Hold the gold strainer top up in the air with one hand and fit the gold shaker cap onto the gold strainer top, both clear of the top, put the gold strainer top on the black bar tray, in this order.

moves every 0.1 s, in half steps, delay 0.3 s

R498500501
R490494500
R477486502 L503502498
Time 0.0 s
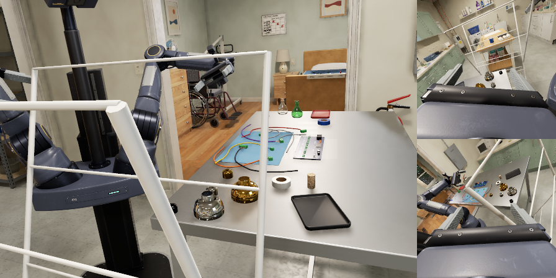C518 R385527454590534527511543410110e309498511 L500541527470515406416542534110e445520608

R454478512 L508508494503502500500
R435474526 L514512492506502501500
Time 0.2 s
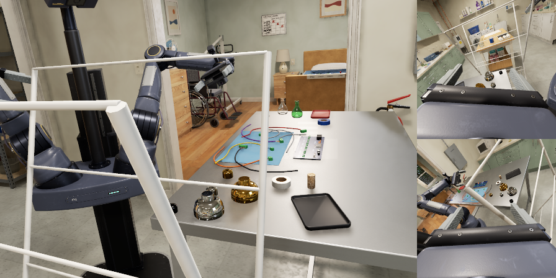C518 R385527454590534527511543410110e309498512 L500541527470515406416542534110e445521608

R434486549 L520516487507502500500
R452510576 L525520484507504500500
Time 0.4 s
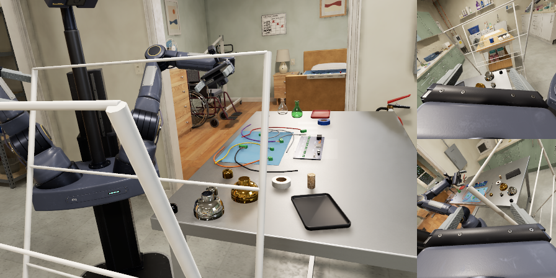C518 R381525455590534527511543410110e308498514 L501542527469515406416541534110e446520608

R484530592 L529526479510504500500
R515542594 L531528475510504500500
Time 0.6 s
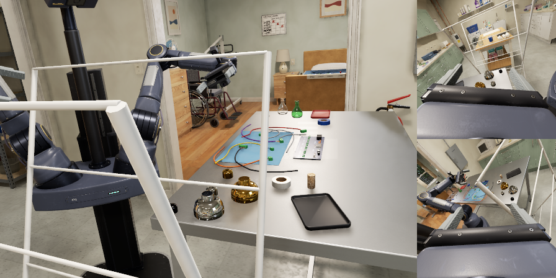C518 R374523459590534527511543410110e305499520 L503543525468518407416540536110e449520606

R541548582 L530530470513504500500
R558552574 L531532467513506500500
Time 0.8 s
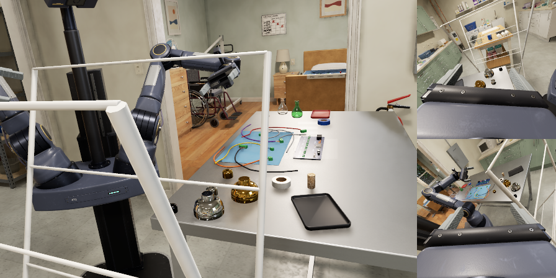C518 R371526469590534527511543410110e301500529 L506546523467520408417539539110e454519604

R568550564 L529532466513506500500
R577550560500500500460 L527534463513504500500
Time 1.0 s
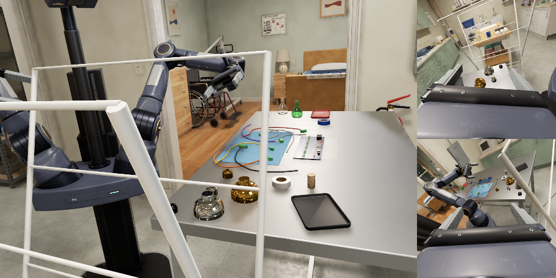C518 R375531478590534527511543410110e299502535 L509549520465524410417537542110e459519602

R579548553496498505460 L524532462513504500500
R583550551492496509460 L523532460513504500500
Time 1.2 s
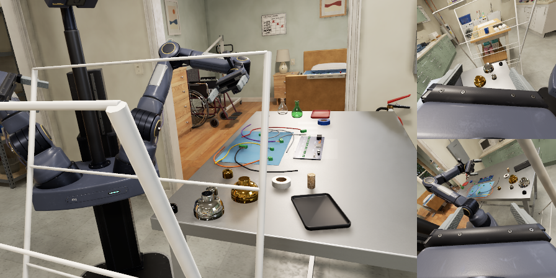C518 R383536485590534527511543410110e297503538 L513553517463528412418535546110e464519599

R583548545488494511500 L520530460510504500500
R587548543488494514500 L519530458510504500500
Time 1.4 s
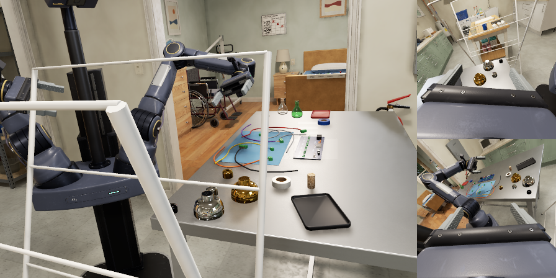C518 R391542491589535528511542410110e296504537 L515556513461532414419532549110e469519596

R589546539488494514467 L518530457513506500500
R591544532488494514500 L516530458513506500500
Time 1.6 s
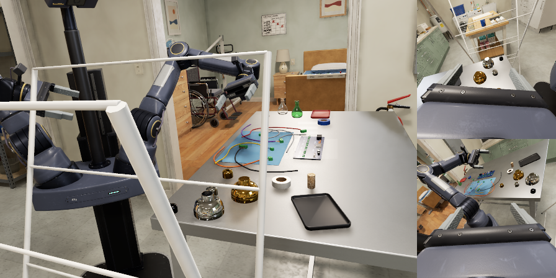C518 R400547496587540528511539409097e297503534 L518559509459535416420530551110e474520593

R595544527487494512500 L515530456513504500500
R596540521488496511500 L515530459512504499500
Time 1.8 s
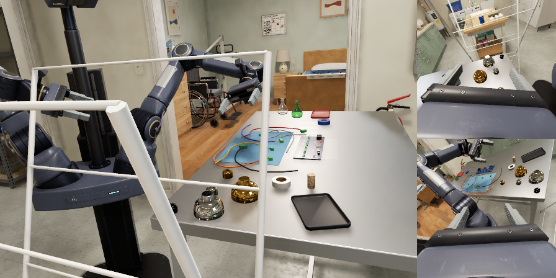C518 R412553501583547528511535407064e300501527 L520564503457539419421527555110e479522590

R599540516487496512500 L513530458512504499500
R600536510487494512500 L513530458513504500500
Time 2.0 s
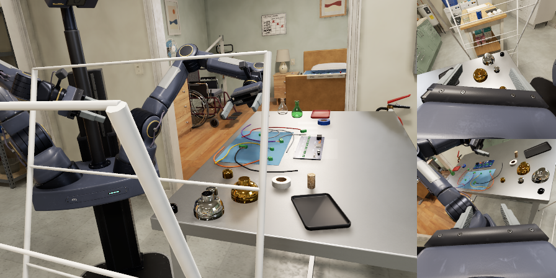C518 R422558503580553528512531406064e305499518 L522567499455543421422524558110e483523587

R601532505488494514500 L511530457513506500500
R604532500490494513500 L509530458510506500500
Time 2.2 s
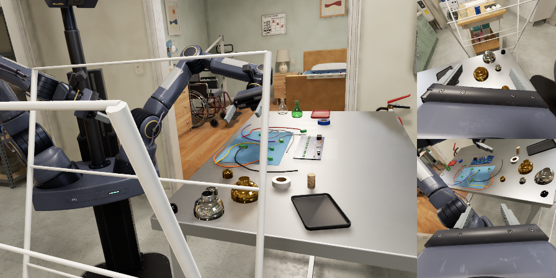C518 R432562505577558526512527405064e314497509 L523570494454546424423522560110e487525584

R605532497487496512500 L507532460510504500500
R602532494487496512500 L507532460513504500500
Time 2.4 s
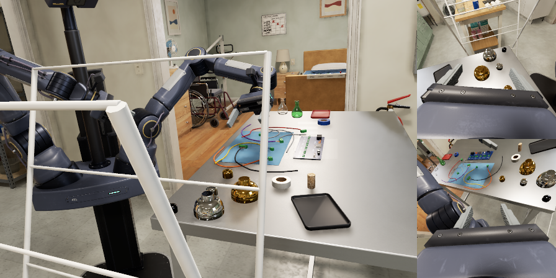C518 R440565505574562526513525404064e325497502 L525573491452548427424519562110e491528580

R604530492487494512500 L506532458513506500500
R603532491488494514500 L506534461512506499500
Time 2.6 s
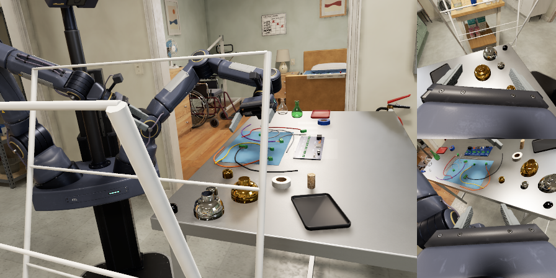C518 R450569505571566525514522403064e338497499 L526576486451551429425517564110e495530577

R602532494488496514500 L503536463512504499500
R600532493487496512500 L499536466510504500500
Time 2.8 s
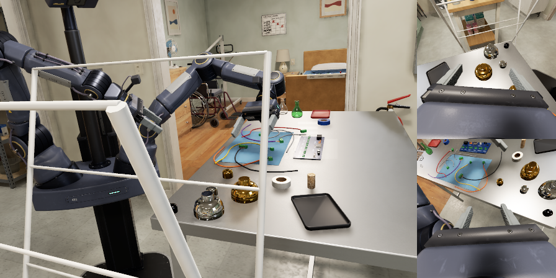C518 R461572504567571523515518403064e350499499 L527580482449554433427513566110e499533572

R598534494487494512500 L496540468511504502500
R601538495487494512500 L495544469513506500500
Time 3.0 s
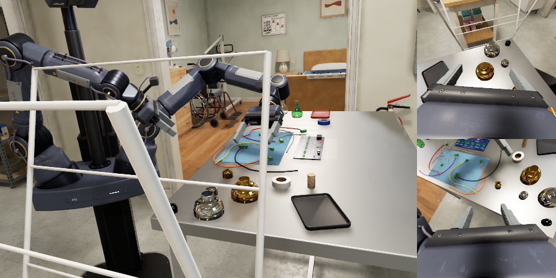C518 R472576503562575522516515402064e363502500 L527584478448557436428511568110e502535568

R596546496487496512500 L492542476512504499500
R589554496487496512500 L487538482509504498500
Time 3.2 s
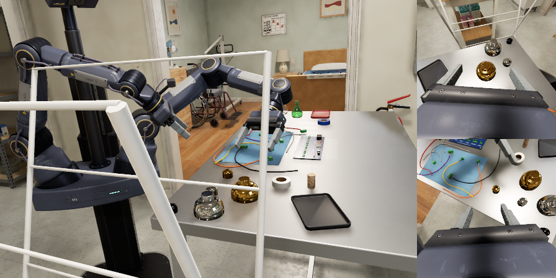C518 R485580502557580519519510402064e375507502 L527590473446560440429506570110e504538564

R573564498488494511500 L486532491507504500500
R557574500488494511500 L487526492507504500500
